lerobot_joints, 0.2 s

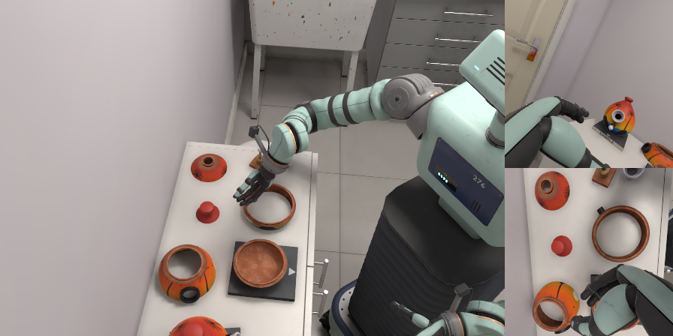R joints 31 47 -7 126 89 -130 -100, 504 -289 192, 93 6 -36, -35 -8 -93, 24, tips 12 21 104, 18 57 106, 3 58 105. L joints -19 11 -11 142 34 -38 70, 375 132 147, 50 -83 -26, -87 -48 -11, 81, tips 13 10 103, 18 -89 104, 3 -89 105. Torso joints 244. Base. Camera 827 334 1188, -31 -54 -78, -87 50 0
{"right_j1.pos": 31.4, "right_j2.pos": 46.7, "right_j3.pos": -7.4, "right_j4.pos": 126.4, "right_j5.pos": 88.6, "right_j6.pos": -130.1, "right_j7.pos": -100.2, "right_grip.pos": 29, "right_thumb_x.pos": 12.3, "right_thumb_y.pos": 21.2, "right_thumb_z.pos": 104.3, "right_index_x.pos": 17.8, "right_index_y.pos": 57.4, "right_index_z.pos": 105.5, "right_middle_x.pos": 3.5, "right_middle_y.pos": 57.7, "right_middle_z.pos": 105.3, "left_j1.pos": -19.1, "left_j2.pos": 11.3, "left_j3.pos": -11.4, "left_j4.pos": 141.5, "left_j5.pos": 34.0, "left_j6.pos": -38.3, "left_j7.pos": 69.9, "left_grip.pos": 100, "left_thumb_x.pos": 12.7, "left_thumb_y.pos": 10.3, "left_thumb_z.pos": 103.3, "left_index_x.pos": 17.8, "left_index_y.pos": -89.0, "left_index_z.pos": 104.3, "left_middle_x.pos": 3.4, "left_middle_y.pos": -89.5, "left_middle_z.pos": 105.3, "t1.pos": 243.5, "forward.pos": 0.0, "left.pos": 0.0, "turn_left.pos": 0.0}

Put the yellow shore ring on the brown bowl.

{"right_j1.pos": 31.5, "right_j2.pos": 46.9, "right_j3.pos": -7.9, "right_j4.pos": 123.8, "right_j5.pos": 92.2, "right_j6.pos": -129.6, "right_j7.pos": -92.8, "right_grip.pos": 29, "right_thumb_x.pos": 12.6, "right_thumb_y.pos": 20.6, "right_thumb_z.pos": 103.8, "right_index_x.pos": 17.7, "right_index_y.pos": 57.9, "right_index_z.pos": 104.8, "right_middle_x.pos": 3.5, "right_middle_y.pos": 57.3, "right_middle_z.pos": 105.0, "left_j1.pos": -19.1, "left_j2.pos": 11.4, "left_j3.pos": -11.4, "left_j4.pos": 141.5, "left_j5.pos": 34.0, "left_j6.pos": -38.2, "left_j7.pos": 69.8, "left_grip.pos": 100, "left_thumb_x.pos": 12.7, "left_thumb_y.pos": 10.2, "left_thumb_z.pos": 103.3, "left_index_x.pos": 17.8, "left_index_y.pos": -89.0, "left_index_z.pos": 104.3, "left_middle_x.pos": 3.4, "left_middle_y.pos": -89.4, "left_middle_z.pos": 105.3, "t1.pos": 243.8, "forward.pos": -0.1, "left.pos": 0.0, "turn_left.pos": 0.0}
